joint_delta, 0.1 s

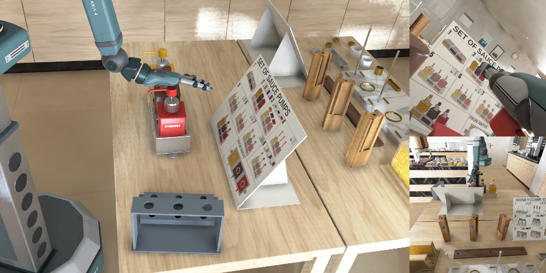R joints 82 49 119 -53 2, 162 -581 967, 9 -46 -88, 11 -88 47, 30, tips 56 104 74, 27 144 97, 4 153 102. Torso joints 758. Base. Camera -869 -883 1723, 75 16 -64, 26 -96 7

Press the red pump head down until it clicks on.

R500440548509502499t500500500i500499501m500500500 B500500500
